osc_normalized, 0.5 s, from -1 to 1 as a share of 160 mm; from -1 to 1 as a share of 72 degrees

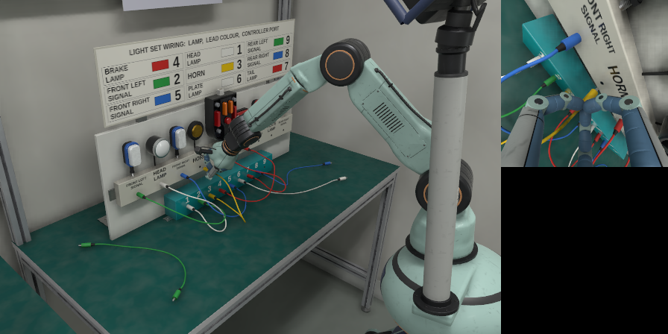R 661 77 136, 64 -8 -76, 32 -88 36, 2, tips 0 -10 133, 6 3 129, -8 6 133. Base. Camera -205 989 774, 54 -71 -44, -79 -62 2

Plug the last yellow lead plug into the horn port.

[0.074, 0.009, 0.003, -0.016, 0.010, -0.019, 1.00, 0.000, 0.000, 0.000, 0.000, 0.000, 0.000, 0.000, 0.000, 0.000, 0.000, 0.000, 0.000]
